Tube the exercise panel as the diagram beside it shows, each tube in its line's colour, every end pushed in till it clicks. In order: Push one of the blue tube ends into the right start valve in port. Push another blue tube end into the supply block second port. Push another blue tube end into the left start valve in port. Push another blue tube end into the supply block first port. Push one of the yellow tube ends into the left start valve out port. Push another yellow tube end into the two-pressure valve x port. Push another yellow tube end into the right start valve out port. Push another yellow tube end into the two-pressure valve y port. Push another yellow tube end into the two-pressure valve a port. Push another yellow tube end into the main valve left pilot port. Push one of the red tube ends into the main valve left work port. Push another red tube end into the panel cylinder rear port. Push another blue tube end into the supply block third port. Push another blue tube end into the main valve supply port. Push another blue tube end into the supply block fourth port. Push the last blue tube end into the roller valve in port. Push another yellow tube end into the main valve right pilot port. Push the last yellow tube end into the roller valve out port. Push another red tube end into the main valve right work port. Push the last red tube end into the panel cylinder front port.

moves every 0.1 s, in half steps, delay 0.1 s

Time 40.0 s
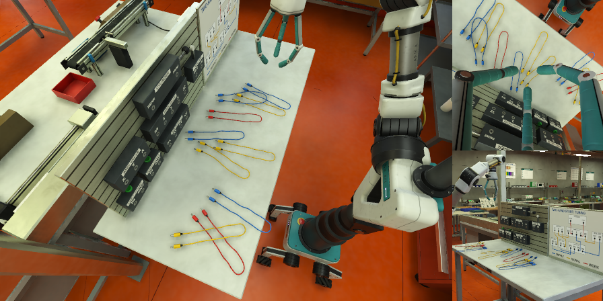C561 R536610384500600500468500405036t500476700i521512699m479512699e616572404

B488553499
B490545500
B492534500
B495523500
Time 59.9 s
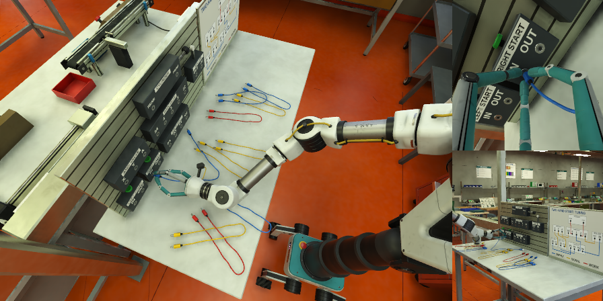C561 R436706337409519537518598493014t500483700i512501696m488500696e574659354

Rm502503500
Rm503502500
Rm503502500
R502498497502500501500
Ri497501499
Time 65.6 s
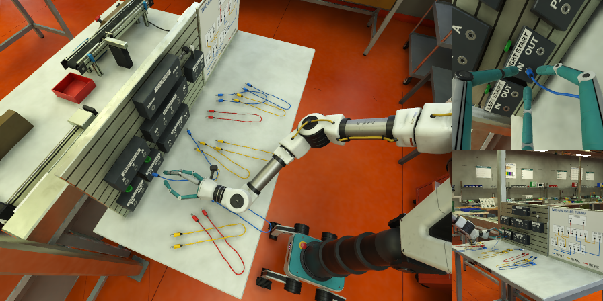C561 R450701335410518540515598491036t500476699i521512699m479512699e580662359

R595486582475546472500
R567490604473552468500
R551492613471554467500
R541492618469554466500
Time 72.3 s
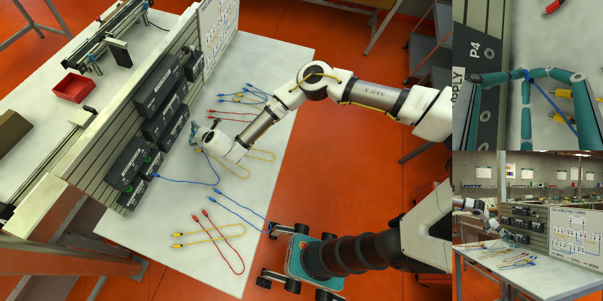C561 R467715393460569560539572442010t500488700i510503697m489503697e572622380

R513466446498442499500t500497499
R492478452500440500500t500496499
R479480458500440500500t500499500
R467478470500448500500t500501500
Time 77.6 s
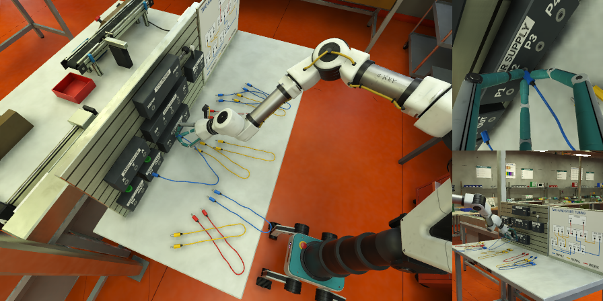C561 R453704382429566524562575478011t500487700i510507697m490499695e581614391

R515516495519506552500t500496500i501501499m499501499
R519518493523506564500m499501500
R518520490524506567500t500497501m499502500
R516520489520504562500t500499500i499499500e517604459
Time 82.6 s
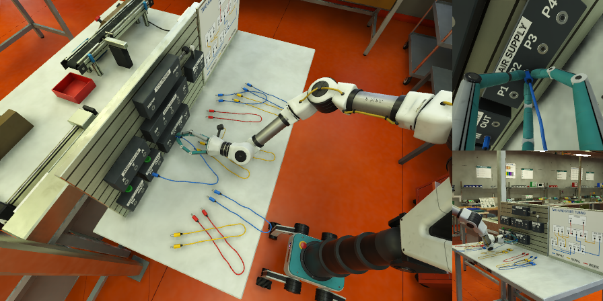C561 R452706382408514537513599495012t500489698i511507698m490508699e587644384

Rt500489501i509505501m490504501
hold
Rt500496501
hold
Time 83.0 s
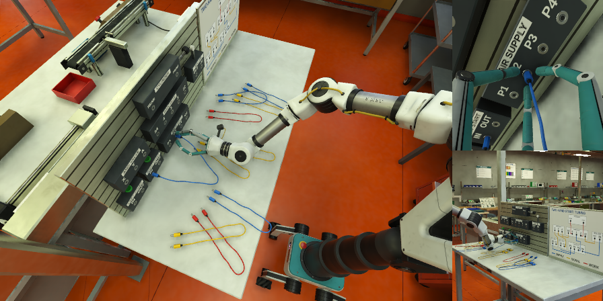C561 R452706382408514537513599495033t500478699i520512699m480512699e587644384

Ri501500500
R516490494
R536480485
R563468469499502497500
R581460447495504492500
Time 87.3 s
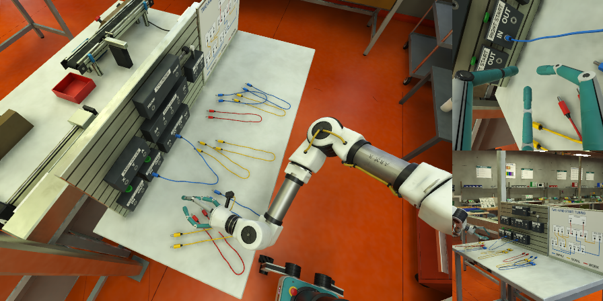C561 R470705310427549548539587470035t500476700i521512699m479512700e579641340

R611526493483520470500
R584520494488516478500
R560514495492512483500
R535508496495508490500
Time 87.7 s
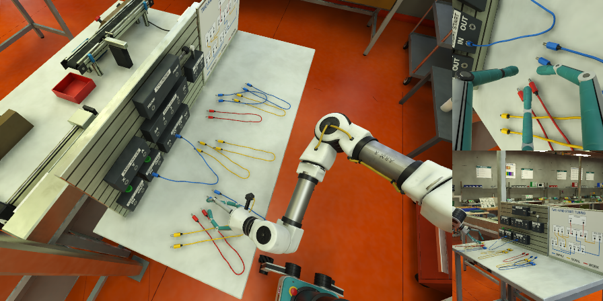C561 R491711309443566549549575457035t500476700i521512699m479512700e584640343

hold
hold
hold
hold
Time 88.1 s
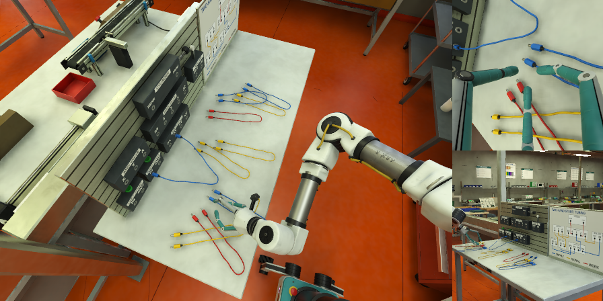C561 R495713308447569549551572453035t500476700i521512699m479512700e586640343

Re497486505
Re480464509
R500498496e467446510
Re459434509
Re458430506
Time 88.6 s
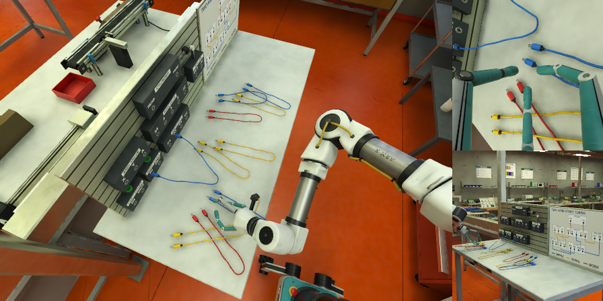C561 R495713308447569549551572453035t500476700i521512699m479512700e582636344

Re456428503
Re455426500
Re454428494
Re452424491
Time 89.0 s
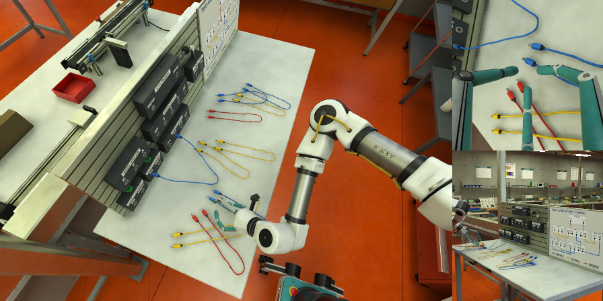C561 R495713308447569549551572453035t500476700i521512699m479512700e574625344

Re450422485
Re454428483
R501496498
R503498499
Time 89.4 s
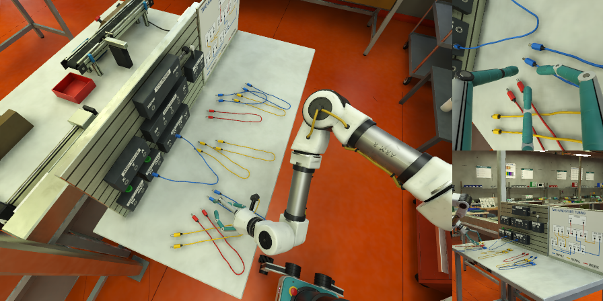C561 R495713308447569549551572453035t500476700i521512699m479512700e565613341

hold
hold
hold
hold
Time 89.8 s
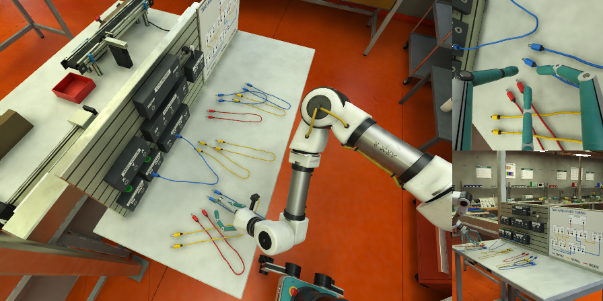C561 R495713308447569549551572453035t500476700i521512699m479512700e563610340

R492502512500490500500t500504500i497498500m503498500e526498519
R485510528500480500500t500505500i496498500m504497500e552510533
R477520547500470500500t500505500m504498500e585524549
R476528553500468500500t500503499i497498499m504498499e597532552
R479534544499474502500t500510497i489493496m512493496e581540537
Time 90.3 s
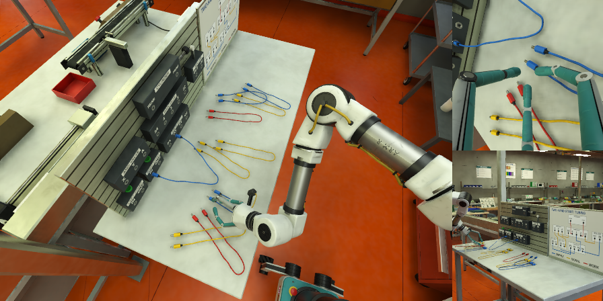C561 R493714312443570544555572458027t500481700i517510699m483509699e570611344

R484538525499484502500t500502500i499499500m502499500e554542520
R492532509t500505499i494497499m506497498e533542507
R496524500t500495502i505503503m494504503e521536501
R498512499m495503502
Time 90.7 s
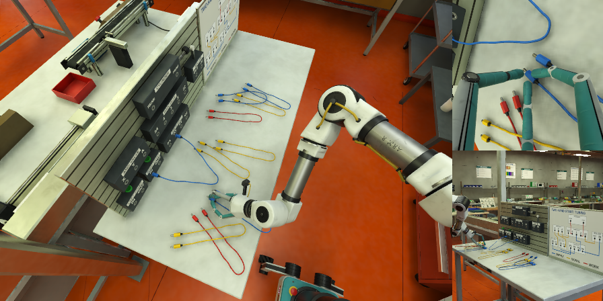C561 R489721318439570537560572464014t500486698i512507698m489506698e580618348

Rt500495501m494504502
hold
Ri503503501m496503501
hold
Ri503504501m496504501
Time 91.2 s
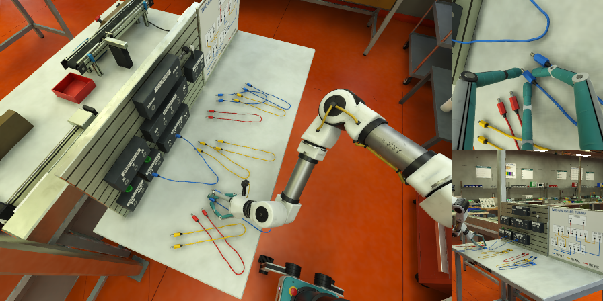C561 R489722318438569537559572464021t500482699i514507699m486507699e581621348

Rt500505500i480490492m520490492
hold
Ri483491493m517491493
Ri487500496m512500496
Ri487502496
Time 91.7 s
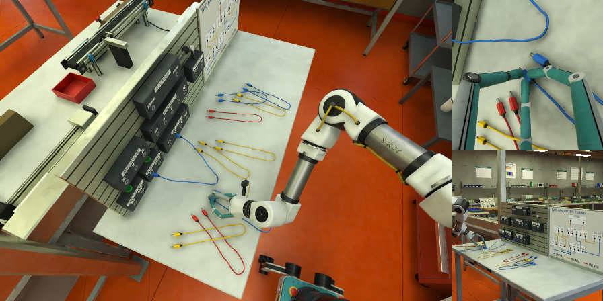C561 R489723318438570537559572464008t500487699i509500696m491500696e581621348

hold
Ri488500496
R502498497
hold
hold
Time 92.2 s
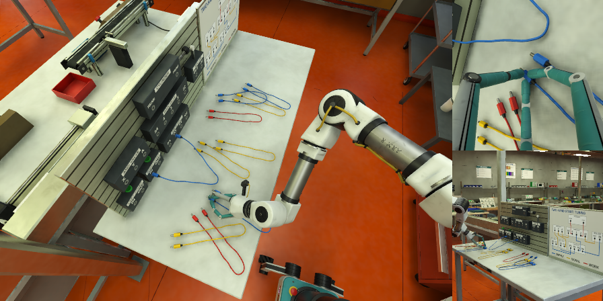C561 R489723318438569537559572464008t500487699i509501697m491502696e581621348

Ri480492491m520492491
hold
Rm520493491
Ri480497492m520497492
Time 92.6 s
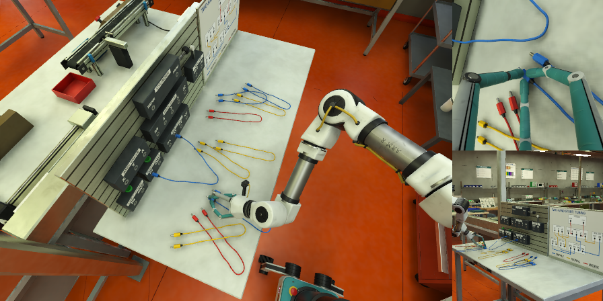C561 R489723318438570537559572464009t500486699i508498696m491498696e581621348

Rt500502500
hold
Rt500503500
hold
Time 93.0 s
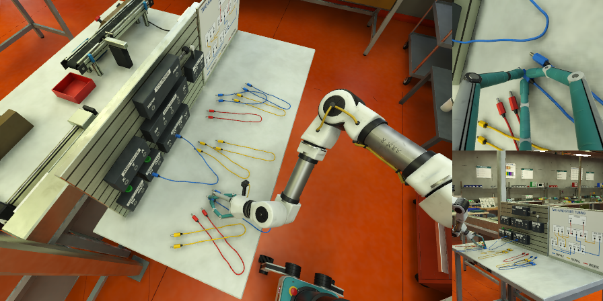C561 R489723318438570537559572464008t500487700i509499696m491499696e581621348

hold
hold
R503480495e517504506
R507460493e532504513
R514428490e551502521
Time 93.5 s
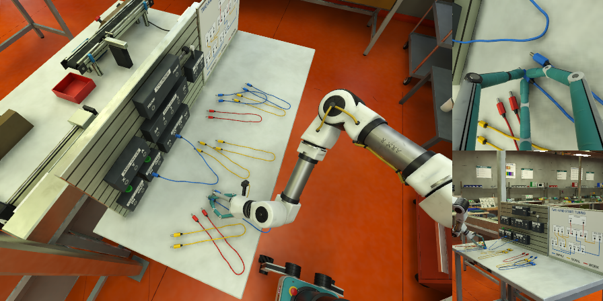C561 R489722318438569537559572464008t500487700i509499696m491499696e582621348

R516402489e553486524
R517370487500498500500e552462526
R516348486502496501500e545440526
R511334483502496501500e537428524
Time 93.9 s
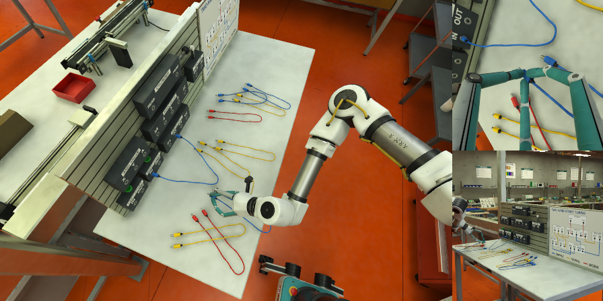C561 R491708316438570537560572464008t500487700i509499696m491499696e589619352

R501330479502496501500
R484330476501496498500
R469336473501496498500
R446348466501496498500
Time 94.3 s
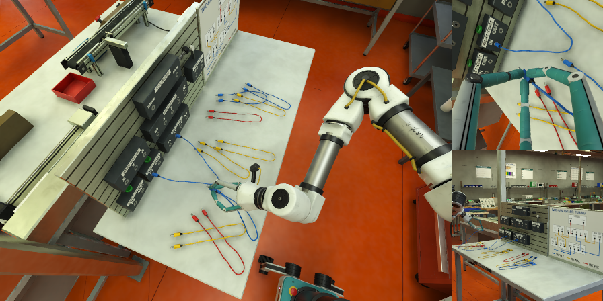C561 R491680314437569535560572466008t500487700i509499696m491499696e593607355

R424368459500496500500e441428477
R390410449e406444462
R366454443500496500500
R351500441
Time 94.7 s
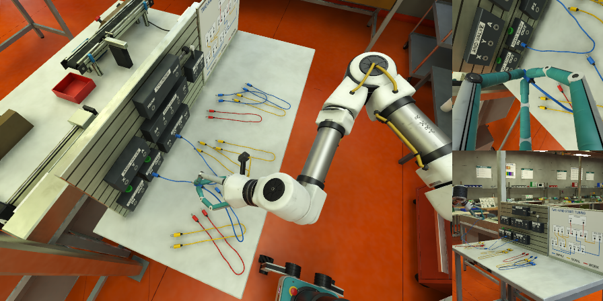C561 R480657308436569534561572467008t500487700i509499696m491499696e584596352

R355532445500496500500
R379574463502494501500
R407612486501492503500
R431644504501490503500e472574477
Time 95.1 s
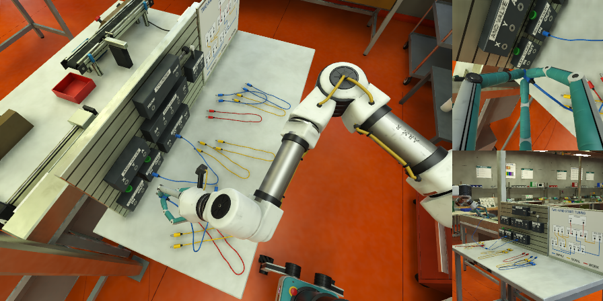C561 R455660299436570533563571468008t500487700i508499696m491499696e563596340

R444656514501490503500
R448660514501490503500
R447656516499490502500
R443628516499492502500
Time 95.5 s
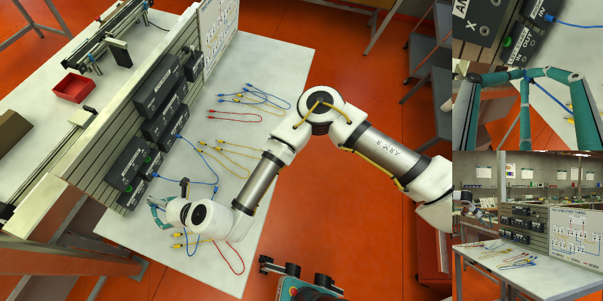C561 R443685300435570530564572472008t500487700i509499696m491499696e557609335

R439592521500494500500
R445550520502496501500
R456522517
R475504510
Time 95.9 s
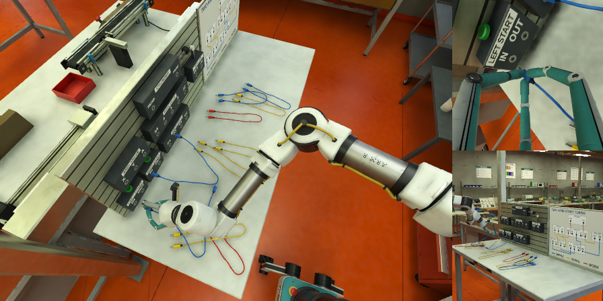C561 R432703304434570527565572474008t500487700i509499696m491499696e552619329

hold
R498498499
hold
hold
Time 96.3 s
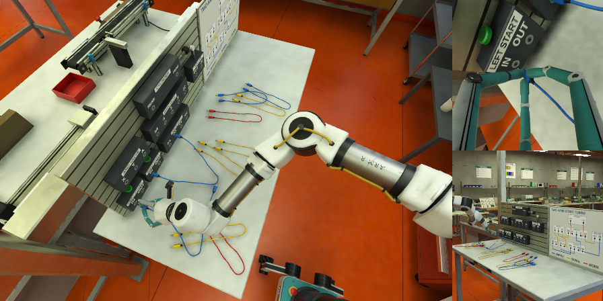C561 R429704305433570527565572474008t500487700i509499696m491499696e551620328

hold
hold
R497498501501502503500
R492498502501504503500
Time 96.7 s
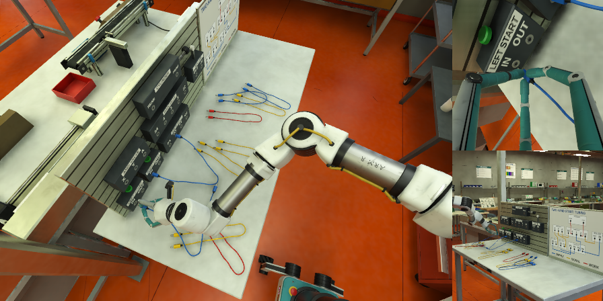C561 R429704305433569527565572474008t500487700i509499696m491499696e551620328

R488498504501504503500
R483498504
R485496505
R485494505
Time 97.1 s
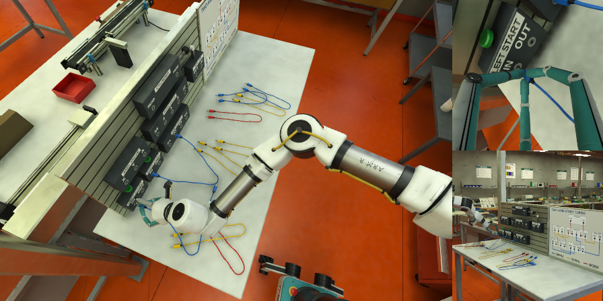C561 R426705306433569528563573473008t500487700i509499696m491499696e550621326

R486492503
R486492503
R489494502
hold
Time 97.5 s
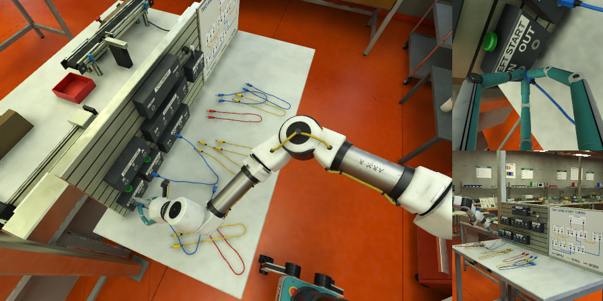C561 R424704307433569528563573473007t500489700i509500696m491501696e549621325

Rt500497500
Rt500495500
hold
Rt500500499
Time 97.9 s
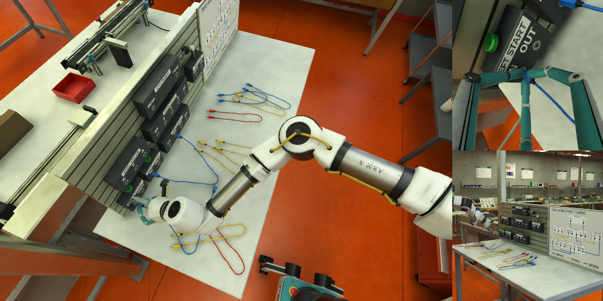C561 R424704307433569528563573473009t500485700i509500696m491501696e549621325

Rt500502500
Rt500502500
R498496499502500504500t500500501i490498496m510497496
R501498498503500507500t500499500i500500501m500500501
R506502499509500520500t500497500i501500500m499500500
